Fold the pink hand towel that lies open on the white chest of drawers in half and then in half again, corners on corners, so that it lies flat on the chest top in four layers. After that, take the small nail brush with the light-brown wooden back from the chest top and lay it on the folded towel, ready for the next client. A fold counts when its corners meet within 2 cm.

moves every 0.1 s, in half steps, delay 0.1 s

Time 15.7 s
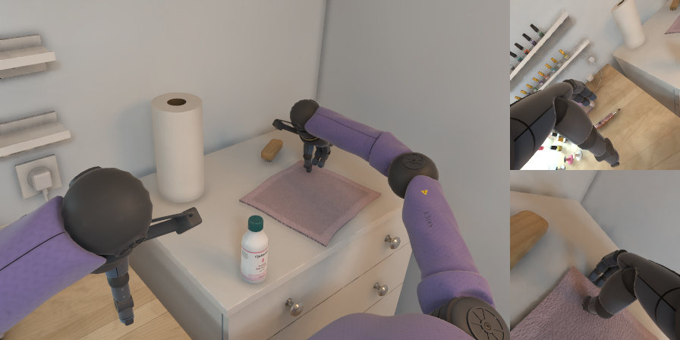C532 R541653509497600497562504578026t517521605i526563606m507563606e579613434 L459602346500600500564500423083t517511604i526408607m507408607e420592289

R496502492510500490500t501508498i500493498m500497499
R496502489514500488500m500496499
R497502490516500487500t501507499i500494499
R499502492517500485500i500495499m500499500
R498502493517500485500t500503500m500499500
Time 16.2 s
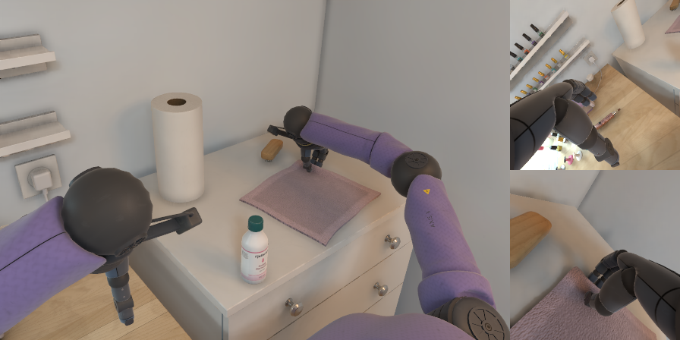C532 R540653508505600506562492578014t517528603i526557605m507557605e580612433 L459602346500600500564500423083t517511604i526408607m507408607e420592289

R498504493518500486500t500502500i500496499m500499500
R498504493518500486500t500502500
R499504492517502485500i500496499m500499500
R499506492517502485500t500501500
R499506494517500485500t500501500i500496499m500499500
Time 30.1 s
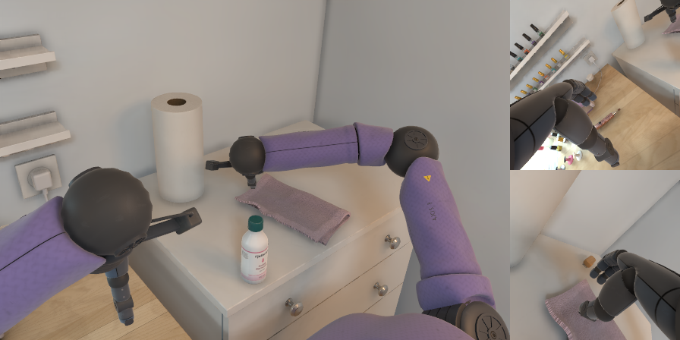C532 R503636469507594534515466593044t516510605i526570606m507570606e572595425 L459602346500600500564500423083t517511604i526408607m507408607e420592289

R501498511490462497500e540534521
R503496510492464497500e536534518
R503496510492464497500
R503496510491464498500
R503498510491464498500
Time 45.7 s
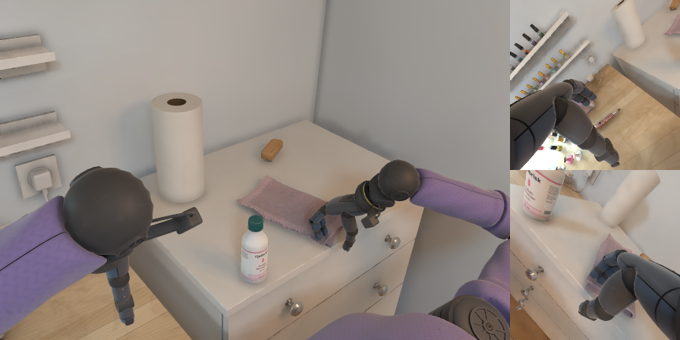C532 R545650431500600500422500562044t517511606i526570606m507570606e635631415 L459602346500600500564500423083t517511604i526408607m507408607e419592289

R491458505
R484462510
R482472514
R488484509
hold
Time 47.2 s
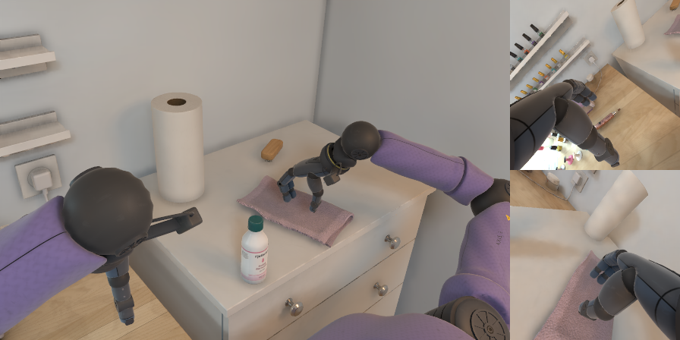C532 R528639448498600502421497562044t517511606i526570606m507570606e619621426 L459602346500600500564500423083t517511604i526408607m507408607e420592289

R432484566503500505500e432480525
R435486566506498505500e431478520
R438488563506498505500
R447504555
R459520542503500502500
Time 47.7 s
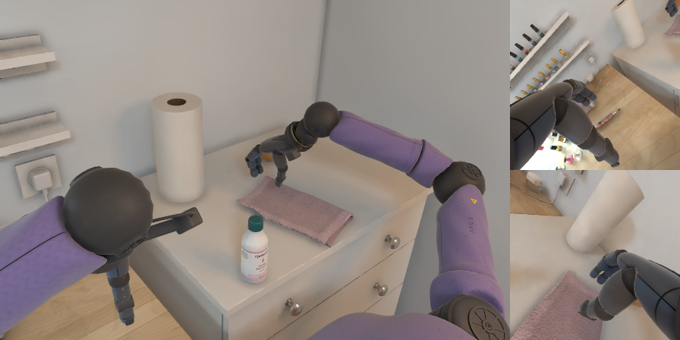C532 R509636468494600505421492560044t517511606i526570606m507570606e601616432 L459602346500600500564500423083t517511604i526408607m507408607e420591289

R476532524503500502500
R491534508
R500522500
hold
hold
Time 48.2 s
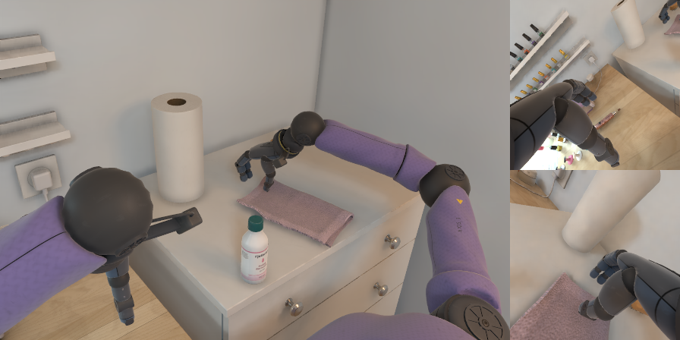C532 R504643473492600506421490560044t517511606i526570606m507570606e596619434 L459602346500600500564500423083t517511604i526408607m507408607e420592289

hold
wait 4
R498504499497500495500
R497514500491500488500
R496526499486500482500
R494530501485500480500
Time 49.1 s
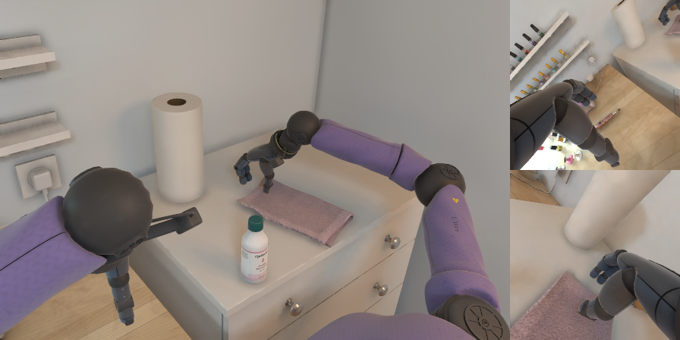C532 R504646473498600502420497560044t517511606i526570606m507570606e594619434 L459602346500600500564500424083t517511604i526408607m507408607e420592289

R496524502487500484500e459496503
R497516500491500488500
R498506499495500493500
R500502497
hold
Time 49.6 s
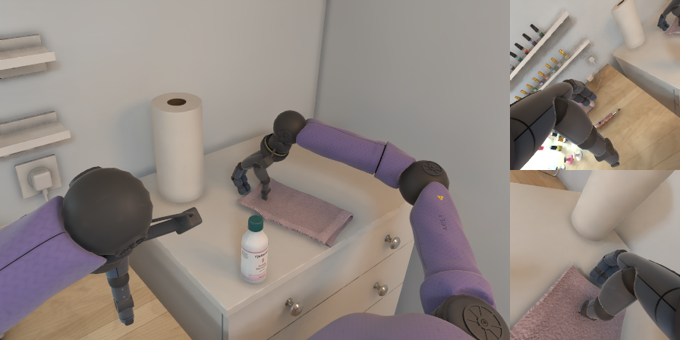C532 R503651474509599492421512560044t517511606i526570606m507570606e586618435 L459602346500600500564500423083t517511604i526408607m507408607e420592289

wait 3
R501498498
hold
hold
R501500498
R501502498t500499499
hold
hold
R501504498
Rt500500501
R504504498t500503500i500499500m500499500
R505504497501500498500t501508500i500496500m500498500
R507504495t501510499i500494499m500497500
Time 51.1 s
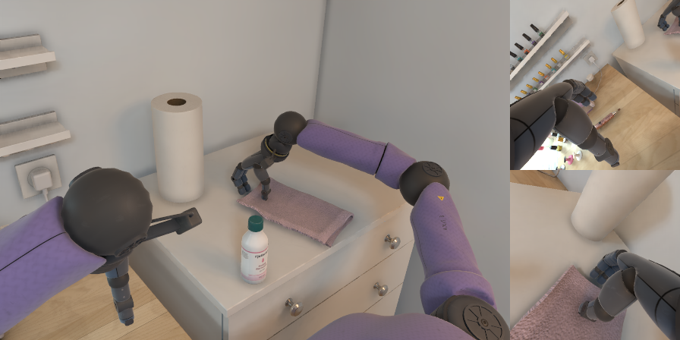C532 R503652474509599493421511560043t517511605i526569606m507569606e586618435 L459602346500600500564500423083t517511604i526408607m507408607e420592289

R507502495500500497500t501510499i500493499m500496500
R507502495i500494499m500497500
R507502495t500507499i500493499m500496500
R507502495t500506499i500493499m500497500
R507502495t500506499m500497500
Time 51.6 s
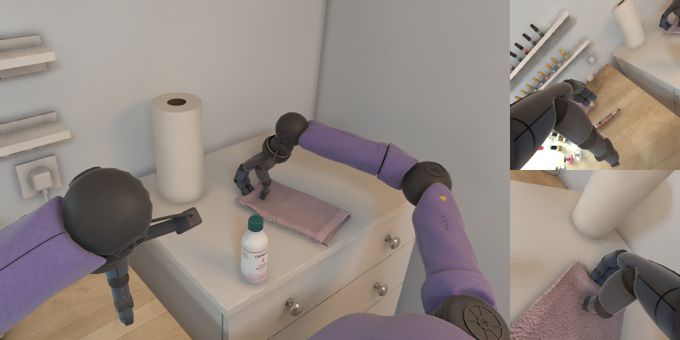C532 R504652473509599493421512560026t517521604i526563606m507563606e588618435 L459602346500600500564500423083t517511604i526408607m507408607e420592289

R508500493502500501500i500494499m500498500
R508500493505500507500t500505500m500498501
R507498495509500512500i500495499m500498500
R508500493512500514500t500504500
R508502493513500516500t500504499i500495499m500498500
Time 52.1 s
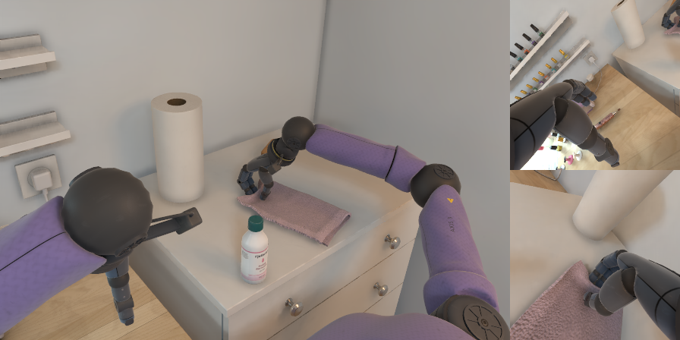C532 R505652472505600497420506560016t517526604i526558605m507558605e592619435 L459602346500600500564500423083t517511604i526408607m507408607e420592289

R508502493513500516500
R507502495510500516500t500503500i500495500m500498501
R507504495510500516500
R508504493512500514500t500503500i500496499m500499500
R508506493512500514500t500503500i500496499m500499500
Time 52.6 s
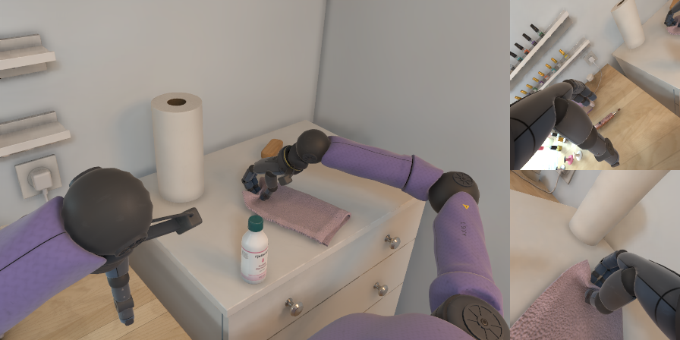C532 R506651471490599508421488560009t518530603i526555605m507555605e601623433 L459602346500600500564500423083t517511604i526408607m507408607e420592289

R507506495512500517500t500503500i500495499m500498500
R505506497512498517500
R504504498509498512500
Rt500502500i500495499m500498500
R500506500
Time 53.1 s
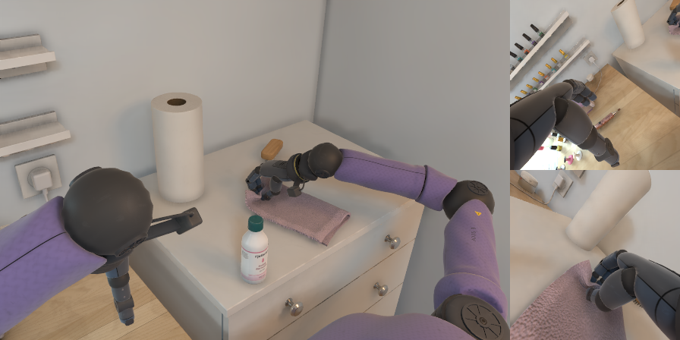C532 R508651470476596518423471557003t518534603i526553606m507553606e608626431 L459602346500600500564500423083t517511604i526408607m507408607e420592289

hold
R501504498t500502499i500495498m500498499
Ri500494498
hold
Rt500503500
hold
R496500502
R489492507m500498499
R483488512m500497499
R478486515
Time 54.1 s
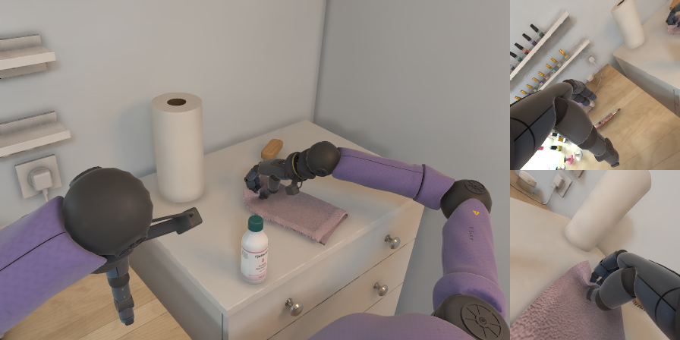C532 R507651471477596517423471557002t518534604i526552606m507552606e607626432 L459602346500600500564500423083t517511604i526408607m507408607e420592289

R479488514t500504499i500494498
hold
hold
hold
hold
R511480489502504501500
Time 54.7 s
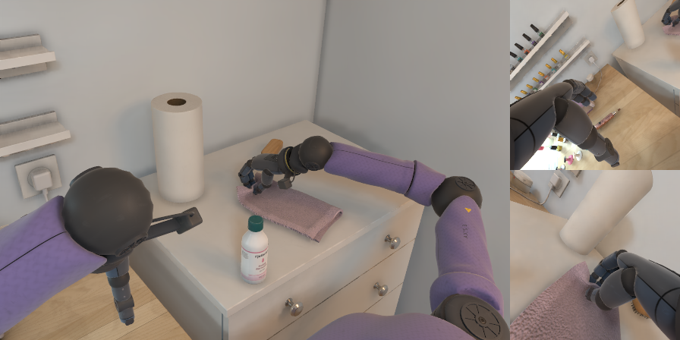C532 R503649474477596517423471557002t518534604i526551606m507551606e603625433 L459602346500600500564500423083t517511604i526408607m507408607e420592289

R523464480
R535454472
R543456465
R549460460
R553466458
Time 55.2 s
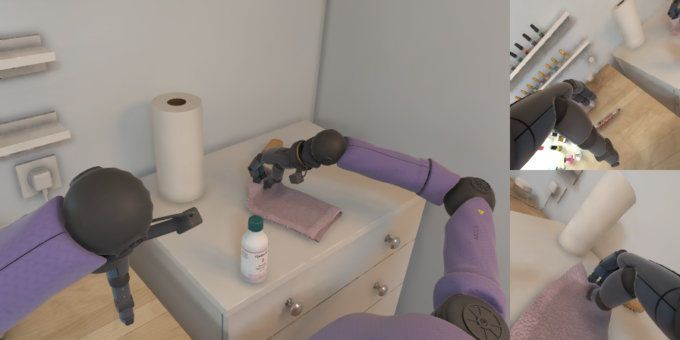C532 R510641469476595519424470558002t517534604i526551606m507551606e610624431 L459602346500600500564500423083t517511604i526408607m507408607e420592289

R556474455500500503500
R559482455
R556494455503500502500
R551504458503500502500
R544512463502500504500
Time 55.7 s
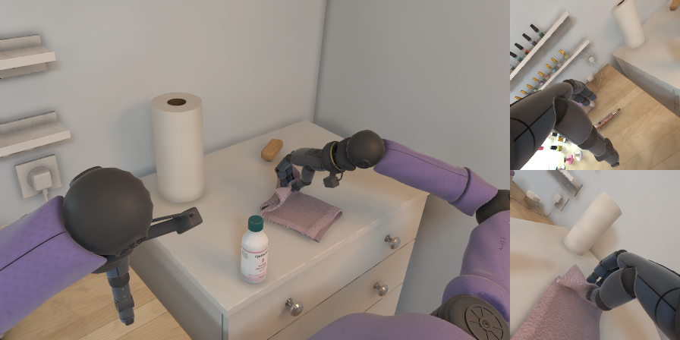C532 R525636457475595520425468558002t517534604i526551606m507551606e624627424 L459602346500600500564500423083t517511604i526408607m507408607e420592289

R536512470
R521506483
R506500492500500500500
R500498497
hold
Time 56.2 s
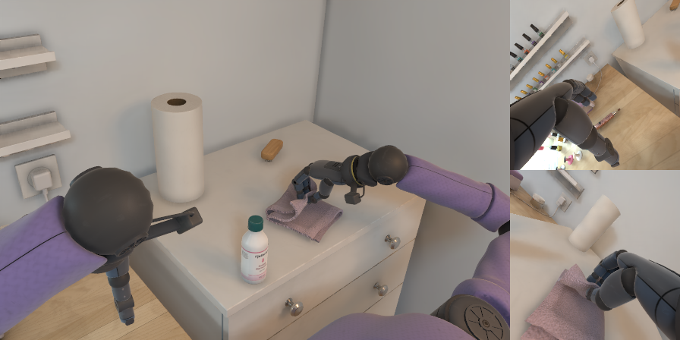C532 R532639451473594521426466558002t517534604i526551606m507551606e632631418 L459602346500600500564500423083t517511604i526408607m507408607e420592289

hold
hold
hold
R501494498
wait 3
R481488511497500495500
R462476526492500491500e446468539
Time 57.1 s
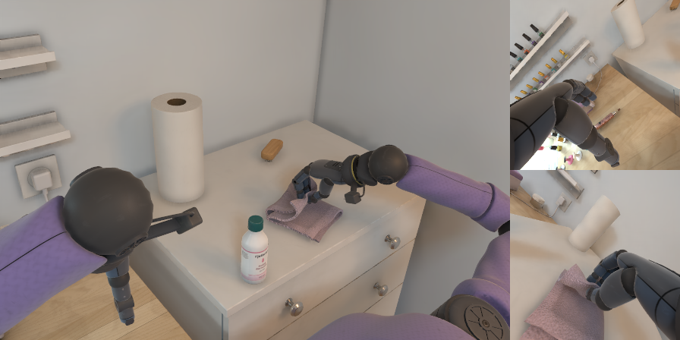C532 R532639451473594521426466558002t517534604i526551606m507551606e632631418 L459602346500600500564500423083t517511604i526408607m507408607e420592289

R447472535490500487500e429456546
R448474538490500484500e421456542
R443482540488500483500e414460539
R442490541486500482500
R446502539485500480500t500505498m500498499
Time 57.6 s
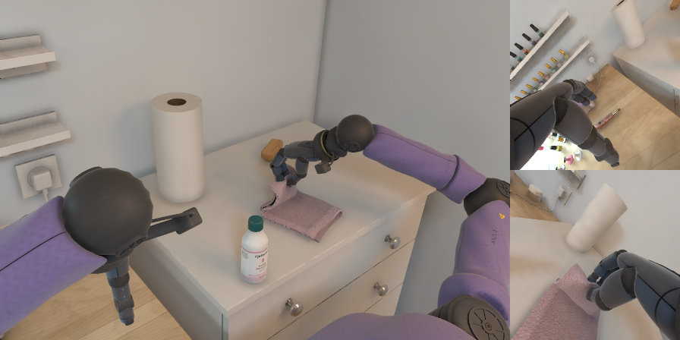C532 R519634461485598512422481560002t517533604i526551606m507551606e614621428 L459602347500600500564500424083t517511604i526408607m507408607e420592289

R452516536485500480500
R457528532486500482500
R461532528488500483500m500498500
R470530522490500484500
R478528515491500488500
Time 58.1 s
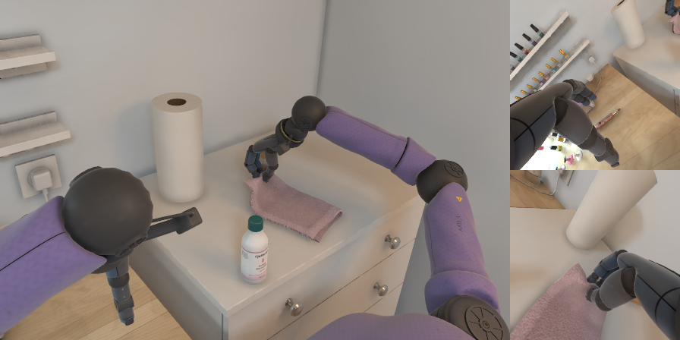C532 R507639471503600497421504561001t517533604i526550605m507550605e592616434 L459602346500600500564500424083t517511604i526408607m507408607e420592289

R483528512495500491500
R484526510496500492500e463504502
R485526509495500493500e467502500
R488524509495500493500
R495514503
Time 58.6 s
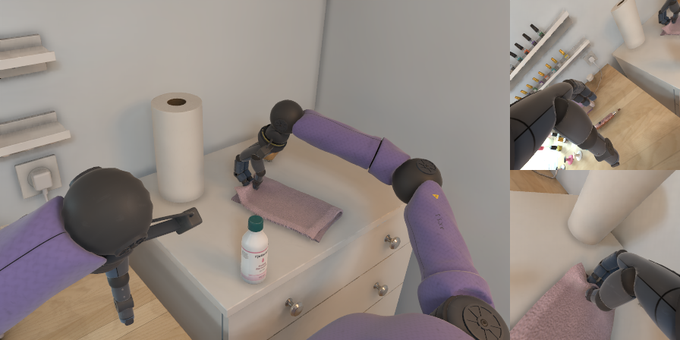C532 R502647475512599491422515560001t517533604i526550606m507550606e582617435 L459602346500600500564500424083t517511604i526408607m507408607e420592289

R498502499
hold
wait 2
Rt500500499i500501500m500503501
Rt500489501i500510501m500511501
Rt500482501i500516501m500516501
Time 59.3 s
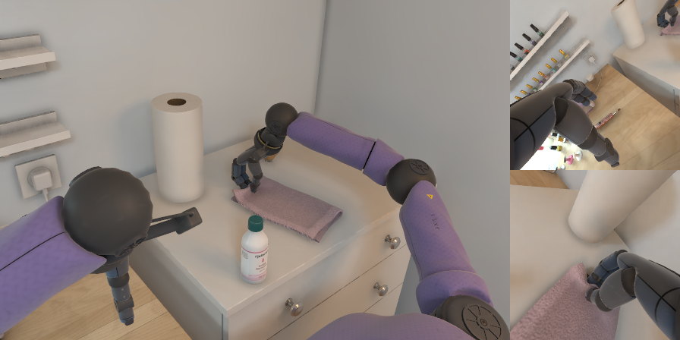C532 R501649475514598489422518560003t517532604i526551606m507551606e580617435 L459602346500600500564500423083t517511604i526408607m507408607e420592289

Rt500482501i500515500m500515500
Ri500509500m500509500
R501498498
hold
hold
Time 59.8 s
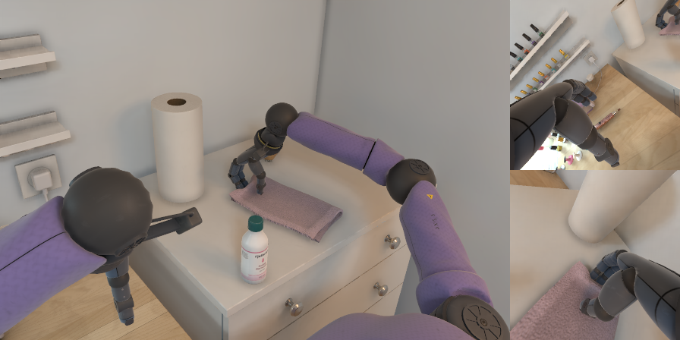C532 R501649475514598489422517560037t517514605i526567606m507567606e580617435 L459602346500600500564500423083t517511604i526408607m507408607e420592289

hold
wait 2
R492486507t500497500i500503500m500503500
R484470513502502504500
R488450506509500512500
R504436495514500518500
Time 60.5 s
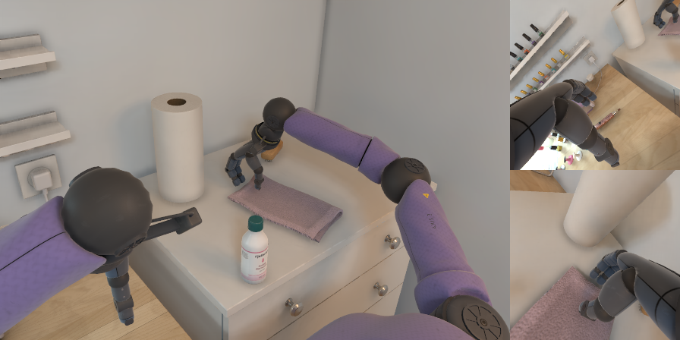C532 R498646477512599490422515561042t517511605i526569606m507569606e577616435 L459602346500600500564500423083t517511604i526408607m507408607e420592289

R537446473512500514500
R564464451507500508500
R578480439503500505500e593504492
R579488435e590510486
R582492435500500503500e588516482
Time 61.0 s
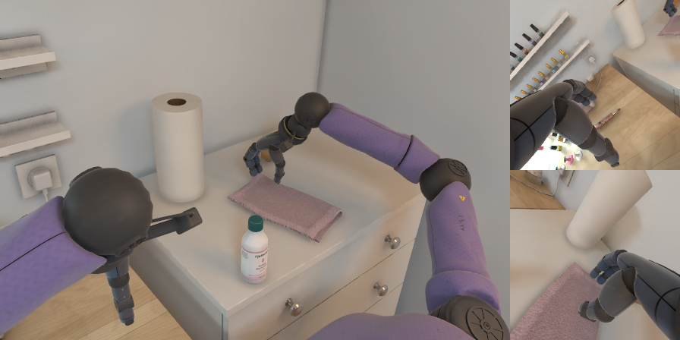C532 R512636467502600499421502561044t517510605i526569606m507569606e595615433 L459602346500600500564500423083t517511604i526408607m507408607e420592289

R582492435e583518476
R577496438500498503500
R566506445
R556516455
R545526462
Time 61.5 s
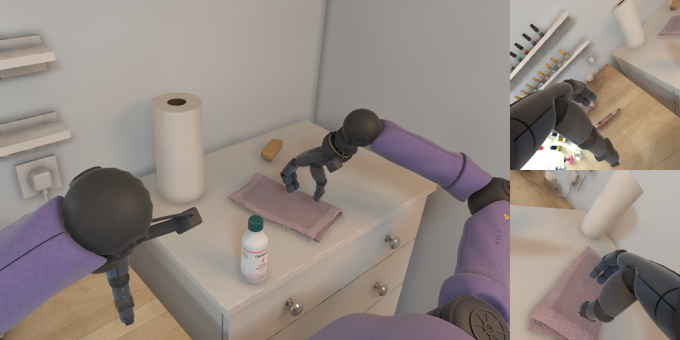C532 R532636451500600500421500561044t517510605i526569606m507569606e618621426 L459602346500600500564500423083t517511604i526408607m507408607e420592289

R536530470
R529528477
R517516485
hold
hold
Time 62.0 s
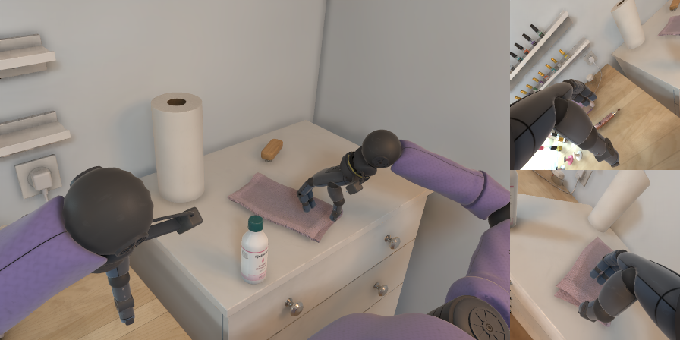C532 R539643446500600500421500561044t517510605i526569606m507569606e627627421 L459602346500600500564500423083t517511604i526408607m507408607e420592289

hold
R504514495505500507500
R508532493510500513500
R511538493513500516500
R508532493513500513500
R505518494507500508500
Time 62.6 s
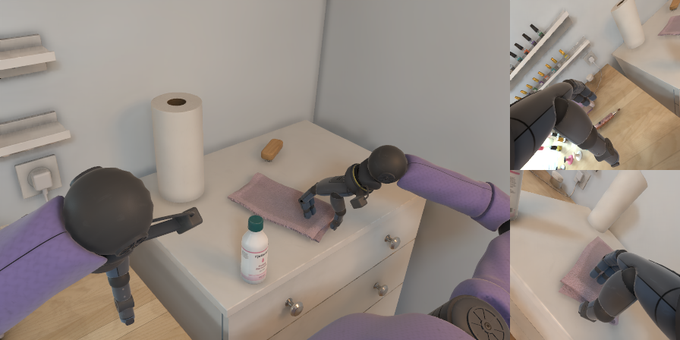C532 R540648445494600504421493561044t517510605i526569606m507569606e633631417 L459602346500600500564500423083t517511604i526408607m507408607e420592289

hold
R501498498
Rt500500501
hold
R500500497
R500502497
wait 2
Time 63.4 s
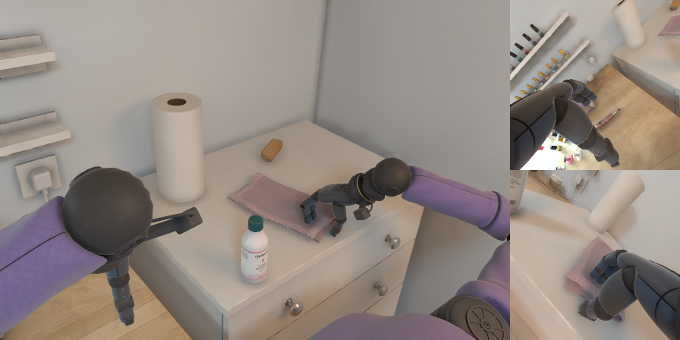C532 R540651444489599508421486560043t517511606i526570606m507570606e635633415 L459602346500600500564500423083t517511604i526408607m507408607e420592289

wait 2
R500502500t500504500i500497500m500499500
R497502500t500507499i500495499m500497499
R496502502t500510499i500493499m500497500
R496502502t500507499i500495499m500497500
R496500502t501508499i500494499m500497500
R496498502t501508499i500493499m500496500
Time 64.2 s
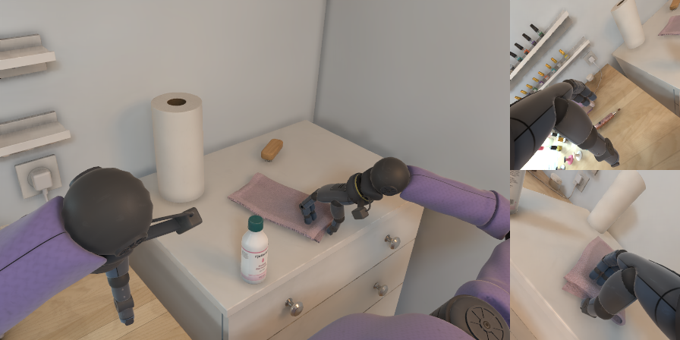C532 R540652445489599508421486560033t517517605i526565606m507565606e634633416 L459602346500600500564500423083t517511604i526408607m507408607e420592289

R496500502
R497500500t500506499i500494499m500497500
R497500500t500505499i500494499m500497500
R496500502i500494499
R493500502493502492500t500504500i500494499m500497500
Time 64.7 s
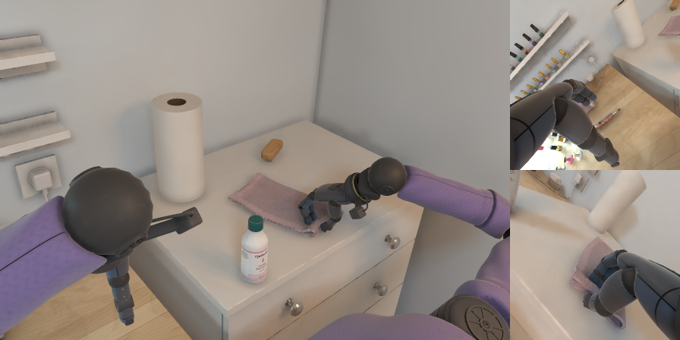C532 R538652446489599509421486560019t518525604i526560605m507560605e634632416 L459602346500600500564500423083t517511604i526408607m507408607e420592289

R493498502488502486500i500495499
R493498502486500482500t500503499i500495499m500498500
R493500502485498480500t500503499i500496499
R493502502485500480500t500503500i500496500m500499501
R494502501485500480500
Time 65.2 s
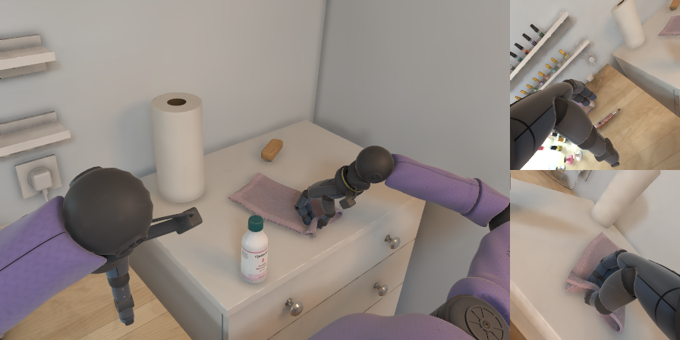C532 R537652447501600499421501561009t518529603i526554605m507554605e627629422 L459602346500600500564500423083t517511604i526408607m507408607e420592289

R494502501485500478500t500502500i500497500m500500501
R494504501485500478500t500504499i500497500m500500501
R497504500485500480500i500497500m500500501
R498504499485500483500i500497500
R500504497490500487500t500504499m500500501
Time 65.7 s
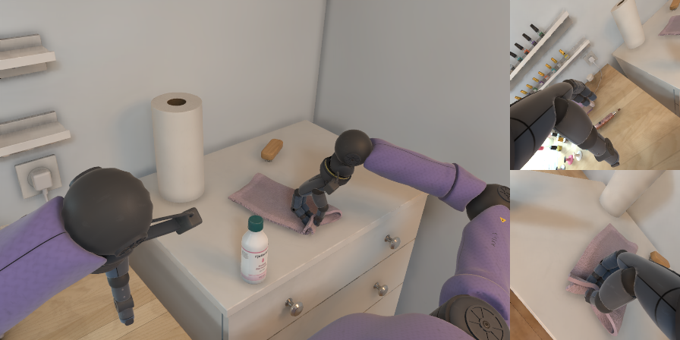C532 R536651448518597486423523560004t518531604i526551604m507551604e617625427 L459602346500600500564500423083t517511604i526408607m507408607e420592289

hold
Rt500505499i500498500
Ri500498500m500501501
hold
Rt500506499i500497500m500500501
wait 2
R496484502498498499500t500507498i500496499m500499500
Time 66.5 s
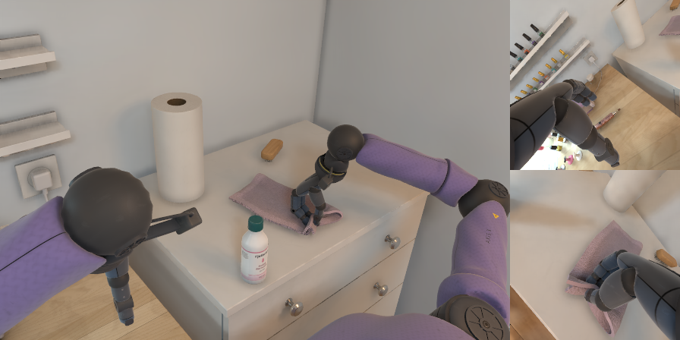C532 R535651448523596482425529559002t518531605i526549605m507549605e614624428 L459602346500600500564500424083t517511604i526408607m507408607e420592289

R487466507
R474454517
R463450524
R454454533t500507498m500498500
R448462538
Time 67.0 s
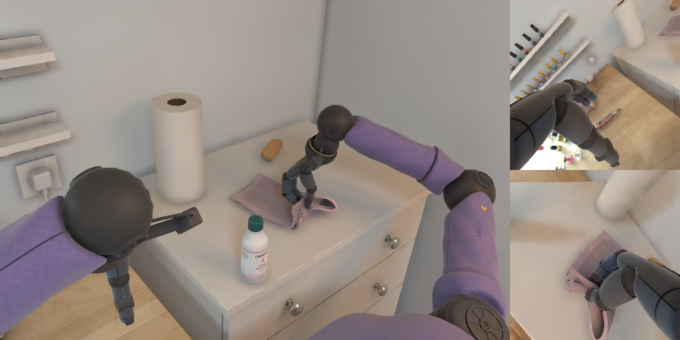C532 R529642453523595482424530558002t518532605i526549605m507549605e607620431 L459602346500600500564500423083t517511604i526408607m507408607e420592289

R444472542500500497500i500495499e423472511
R442480541498500496500
R443492540498500496500
R449506536498500496500t500508497i500495498m500498499
R457512532
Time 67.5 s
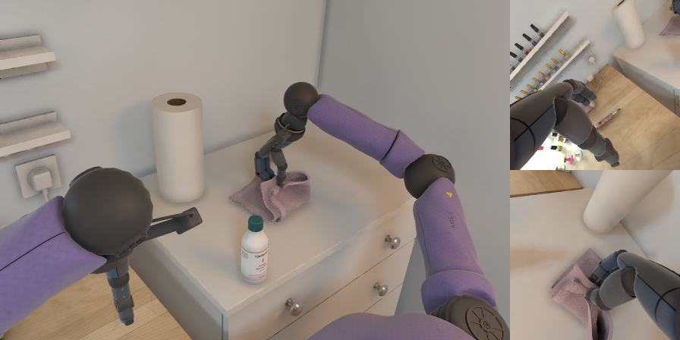C532 R514637465526594479425533557002t517532605i526549606m507549606e587613434 L459602346500600500564500423083t517511604i526408607m507408607e420592289

R465512526500500497500
R480508512i500495498m500498499
hold
hold
hold
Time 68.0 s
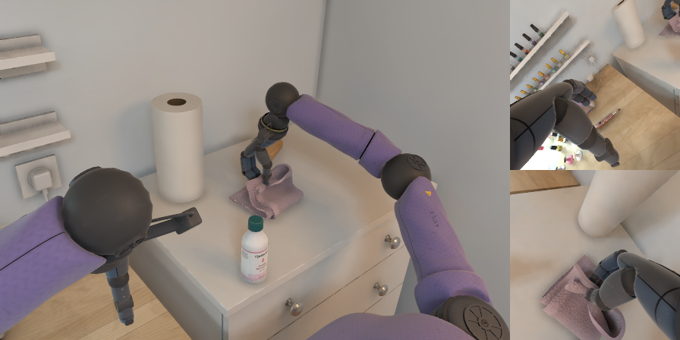C532 R507640469528594479426535557001t517532605i526549606m507549606e576614434 L459602346500600500564500423083t517511604i526408607m507408607e420592289

hold
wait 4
R489506507
R478514515498500499500
R474520517497502498500
R477520513
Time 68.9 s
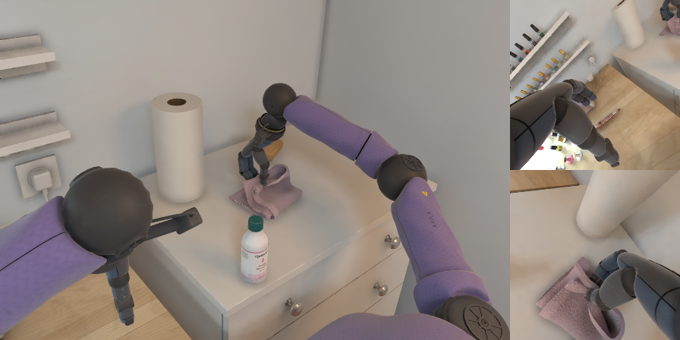C532 R505642471528593478426536557001t517532605i526549606m507549606e573614434 L459602346500600500564500424083t517511604i526408607m507408607e420592289

R484520510501500498500
R488520506
R493512502
hold
hold
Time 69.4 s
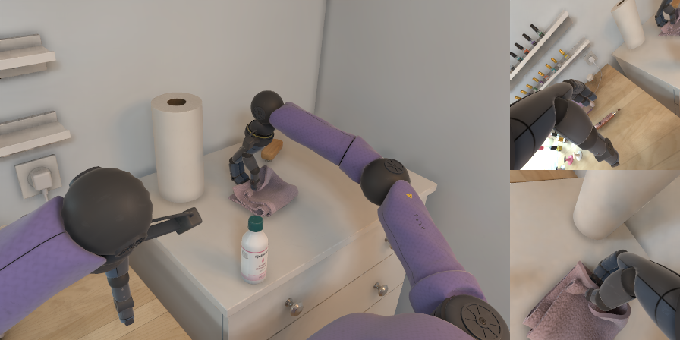C532 R501647475529593477426537557001t517532605i526549606m507549606e567616433 L459602346500600500564500423083t517511604i526408607m507408607e420592289

hold
hold
hold
R502498497
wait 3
R498498499t500506498i500496499m500499500
R497498500502500501500t500500499i500502500m500503501
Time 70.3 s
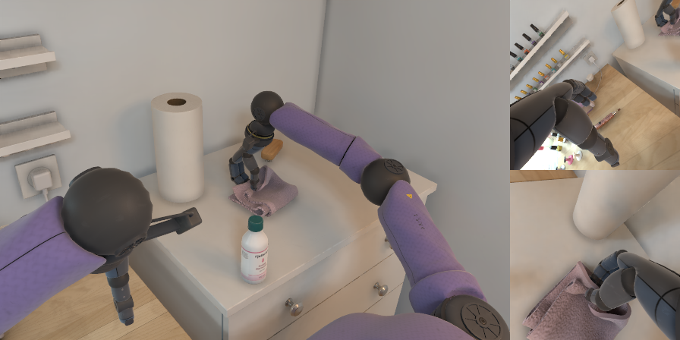C532 R501647475529593478426537557001t517532605i526549606m507549606e567617434 L459602346500600500564500423083t517511604i526408607m507408607e420592289

R496496502t500492501i500508501m500508501
R495496503500500503500
R493498502502500504500t500483501i500515500m500515500
R495498503503500505500t500493500i500505500m500505500
R493498505503500505500t500491500i500509500m500509500
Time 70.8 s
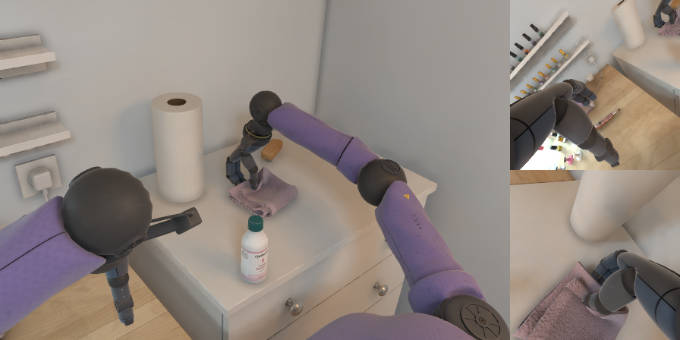C532 R499647476527594479426534557024t517521606i526560607m507560607e565617433 L459602346500600500564500423083t517511604i526408607m507408607e420592289

R492498507505500507500i500504500m500504500
R488496509507500508500
R484494510510500510500t500496500i500503500m500503500
R484492510510500513500t500495500i500505500m500505500e494496501
R486486512510500513500i500504500m500504500e500496497
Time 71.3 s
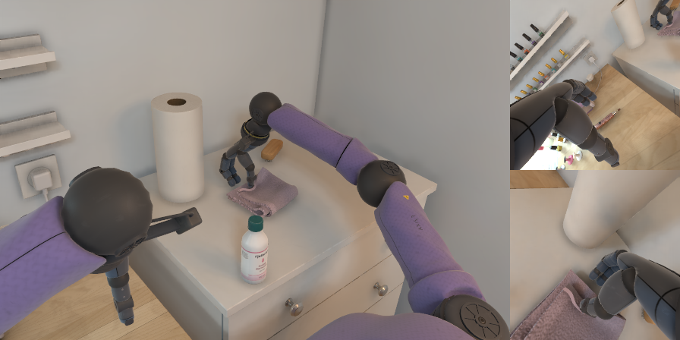C532 R495647479520597484423525559036t517514606i526566607m507566607e565617433 L459602346500600500564500423083t517511604i526408607m507408607e420592289

R492466514510500513500
R497448513512500514500
R501442511510500513500
R502450507507500511500
R500470503505500507500
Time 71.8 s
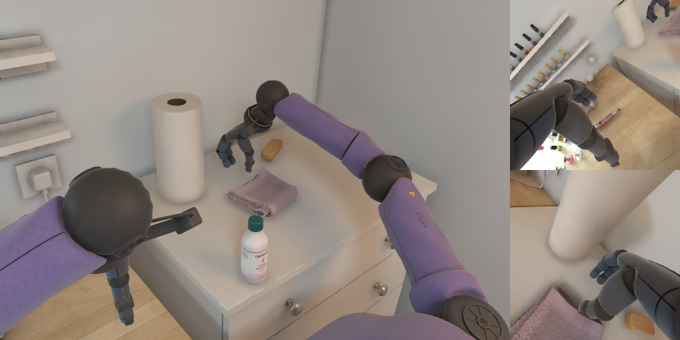C532 R493637483508599493421510561043t517511606i526570607m507570607e567614433 L459602346500600500564500423083t517511604i526408607m507408607e420592289

hold
hold
hold
R507506478
R516514457
R523520442
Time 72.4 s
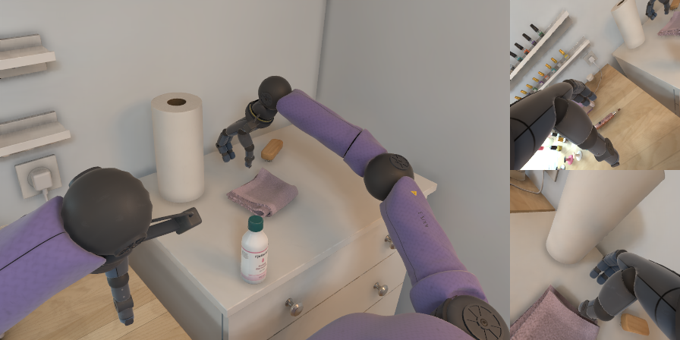C532 R493635482506600495421508561043t517511606i526570607m507570607e569614433 L459602346500600500564500423083t517511604i526408607m507408607e420592289

R525524436
R520530445e545510505
R514534460498500499500
R507530478
R504524488
